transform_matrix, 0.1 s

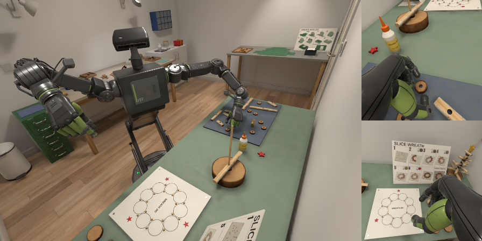R 520 -298 379, 1 43 -90, 100 -1 1, 18, tips 15 23 124, 15 70 125, 6 43 75, -10 40 66, -21 39 60. L 388 377 33, -23 -40 -89, -86 50 -1, 24, tips 16 -20 107, 17 -74 108, 6 -43 74, -10 -40 66, -22 -39 60. Base. Camera 1044 -236 671, -76 35 -55, 47 88 -9
right matrix: -0.001 1.000 0.014 0.520 0.904 -0.005 0.428 -0.298 0.428 0.013 -0.904 0.379; gripper: 0.018; thumb: 0.015 0.023 0.124; index: 0.015 0.070 0.125; middle: 0.006 0.043 0.075; ring: -0.010 0.040 0.066; little: -0.021 0.039 0.060
left matrix: -0.451 -0.863 -0.226 0.388 -0.765 0.504 -0.400 0.377 0.459 -0.007 -0.888 0.033; gripper: 0.024; thumb: 0.016 -0.020 0.107; index: 0.017 -0.074 0.108; middle: 0.006 -0.043 0.074; ring: -0.010 -0.040 0.066; little: -0.022 -0.039 0.060
base: 0.000 0.000 0.000

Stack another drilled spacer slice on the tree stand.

right matrix: -0.001 1.000 0.013 0.520 0.903 -0.005 0.429 -0.298 0.429 0.012 -0.903 0.378; thumb: 0.015 0.024 0.124
left matrix: -0.451 -0.864 -0.225 0.390 -0.766 0.504 -0.399 0.377 0.458 -0.007 -0.889 0.030; gripper: 0.023; thumb: 0.016 -0.020 0.106; index: 0.017 -0.073 0.107; little: -0.021 -0.039 0.059
